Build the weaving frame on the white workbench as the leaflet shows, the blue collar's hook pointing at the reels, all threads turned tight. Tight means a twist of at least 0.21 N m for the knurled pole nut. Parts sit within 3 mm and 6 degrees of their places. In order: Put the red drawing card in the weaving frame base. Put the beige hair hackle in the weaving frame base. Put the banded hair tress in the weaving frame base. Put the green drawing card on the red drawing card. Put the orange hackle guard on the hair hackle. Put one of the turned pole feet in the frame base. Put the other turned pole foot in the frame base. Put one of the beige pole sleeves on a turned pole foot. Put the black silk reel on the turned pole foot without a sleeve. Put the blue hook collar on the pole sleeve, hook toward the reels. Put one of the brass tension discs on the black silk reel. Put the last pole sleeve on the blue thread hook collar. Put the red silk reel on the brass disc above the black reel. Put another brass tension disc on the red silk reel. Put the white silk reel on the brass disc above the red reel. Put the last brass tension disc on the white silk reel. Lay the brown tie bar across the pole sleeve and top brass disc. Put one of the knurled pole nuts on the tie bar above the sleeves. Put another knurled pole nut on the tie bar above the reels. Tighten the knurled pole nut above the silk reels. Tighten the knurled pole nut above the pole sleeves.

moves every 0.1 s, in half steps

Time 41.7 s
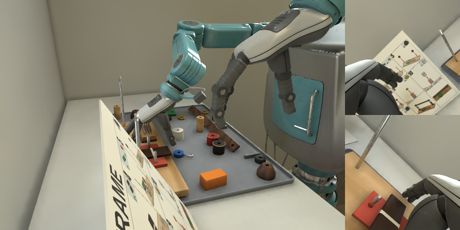C522 R485579399499600500404499473096t515488623i521605625m504606625e514516478 L529531335500600500596500528096t515512623i521394624m504394625e613503306

R500464535500476500500
R497476551500468500500
R498486561500464500500e495484588
R497490565500462500500
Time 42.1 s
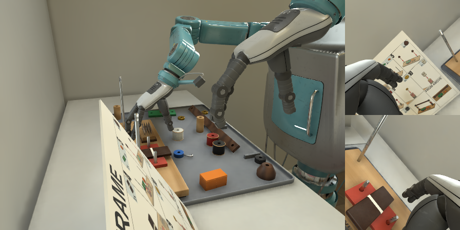C522 R485573410499600499413499451096t515488623i521605625m504606625e512512493 L529531335500600500596500528096t515512623i521394624m504394625e613503306

R497492565500460500500
R497492565501460499500
R497492565500462497500
R498492564499462499500
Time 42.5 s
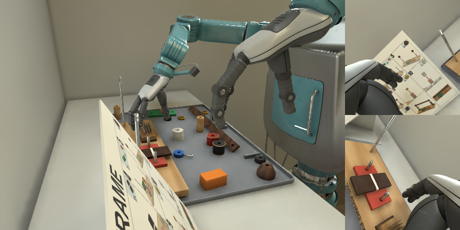C522 R484572424500600499430499428096t515488623i521605625m504606625e514511511 L529531335500600500596500528096t515512623i521394624m504394625e613503306

R499492565500460500500
R499494565500460500500e522494563
R499496565501462499500
R499498565501462499500
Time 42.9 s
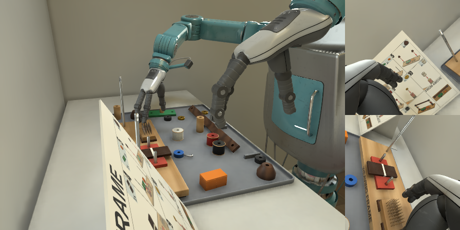C522 R484571437500600499452499412096t515488623i521605625m504606625e519511525 L529531335500600500596500528096t515512623i521394624m504394625e613503306

R499498565501460499500
R502500565500460500500
R502500565501460501500
R504504564501460501500
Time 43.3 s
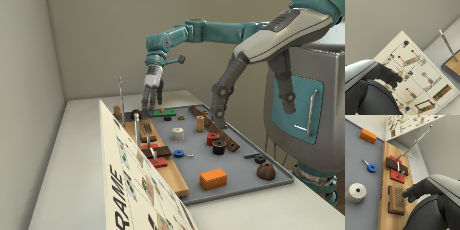C522 R484570451500600499479499402096t515488623i521605625m504606625e524514535 L529531335500600500596500528096t515512623i521394624m504394625e613503306

R504504564501460499500
R504506564501460499500
R505506565500460500500
R507508564501460501500
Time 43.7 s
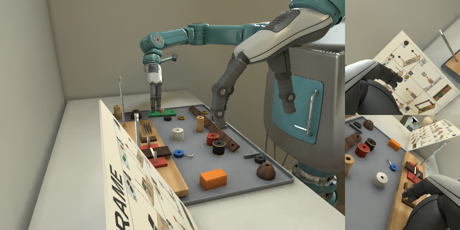C522 R485572464500600499507499400096t515488623i521605625m504606625e527518540 L529531335500600500596500528096t515512623i521394624m504394625e613503306

R507508564501462501500
R507510564501462499500e509500510
R505508565501460499500
R507508564500460500500
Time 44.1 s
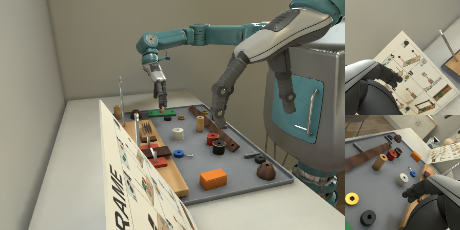C522 R486573478500600499534499406096t515488623i521605625m504606625e529519543 L529531335500600500596500528096t515512623i521394624m504394625e614503306

R507510564501462501500
R507510561501462501500
R506510557501464499500
R505520541501474499500
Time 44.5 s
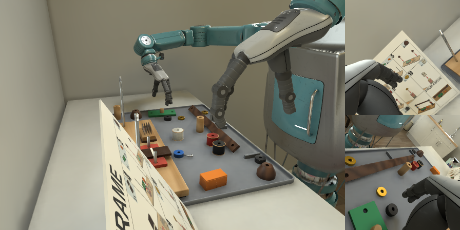C522 R488575490500600499557499418096t515488623i521605625m504606625e530521544 L529531335500600500596500528096t515512623i521394624m504394625e614503306

R502528526503484500500
R501522513
R500510503500498500500
hold
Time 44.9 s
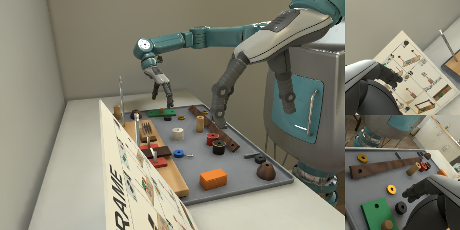C522 R488579492500600500561500421096t515488623i521605625m504606625e530522544 L529531335500600500596500528096t515512623i521394624m504394625e614503306

hold
R500500500
Rt500504501i500495501m500496500
R500502500t500510501i500490501m500490500
Rt500511501i500489500m500488500
R500504500t500512500i500493499m500488500
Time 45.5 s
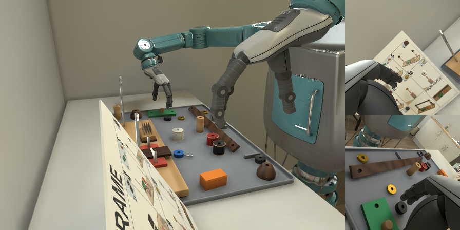C522 R488579492500600500561500421084t515497624i521594626m504597625e530522544 L529531335500600500596500528096t515512623i521394624m504394625e613503306

R500506500t500512500i500492499m500488500
R500506500t500512500i500489500m500488500
R500506500t500513500i500488500m500488500
R500508500t500512500i500488500m500488500
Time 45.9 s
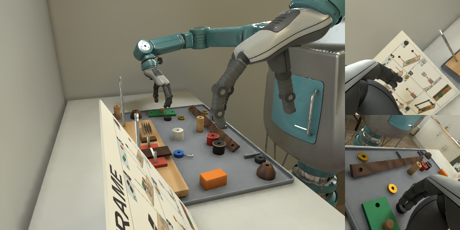C522 R488581492500600500561500421057t515511624i521583625m504583625e530523543 L529531335500600500596500528096t515512623i521394624m504394625e613503306

R500508500t500510500i500488500m500488500
R500510500t500509500i500489500m500490500
R501510499t500507500i500495500m500495500
R501510499t500503500i500496500m500497500
